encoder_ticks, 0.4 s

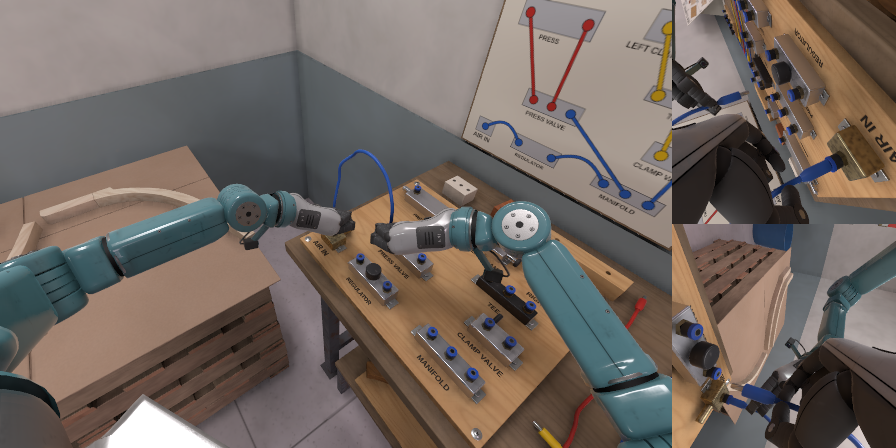R joints 51 5 -45 74 85 -57 -122, 530 118 160, 58 62 -52, -71 70 6, 0, tips 18 37 106, 19 52 107, 6 45 63. L joints 31 50 -40 98 72 -25 -94, 577 240 109, 87 3 -50, -1 100 6, 10, tips 18 -29 107, 18 -65 108, 6 -44 74. Torso joints 347. Base. Head 25 46. Camera 128 33 584, 63 29 -72, 42 -91 0
2623,2104,1532,2887,3017,1396,660,0,18,37,106,19,52,107,6,45,63,2404,2616,1596,3163,2867,1759,979,10,18,-29,107,18,-65,108,6,-44,74,347,0,0,2048,2328,2570

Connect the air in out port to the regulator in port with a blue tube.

2623,2104,1532,2887,3017,1396,660,0,21,60,89,24,31,90,6,44,63,2363,2742,1654,3342,2859,1714,1107,10,18,-30,107,18,-65,107,6,-44,75,347,0,0,2048,2328,2570
